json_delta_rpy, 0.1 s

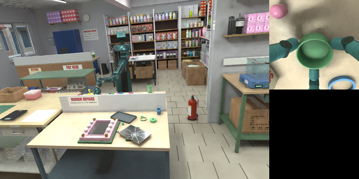R 380 -521 27, 0 0 -100, -19 98 0, 58, tips 0 -37 153, 33 19 152, -32 18 153. Base. Camera 2325 -854 827, -86 37 -35, 42 90 -9

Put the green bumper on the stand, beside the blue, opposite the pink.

{"arm": {"grip": 0.27, "thumb": {"thumb_x": 0.0, "thumb_y": 3.9, "thumb_z": -1.2}, "index": {"index_x": -5.4, "index_y": -3.2, "index_z": -2.3}, "middle": {"middle_x": 5.1, "middle_y": -2.8, "middle_z": -2.2}}}
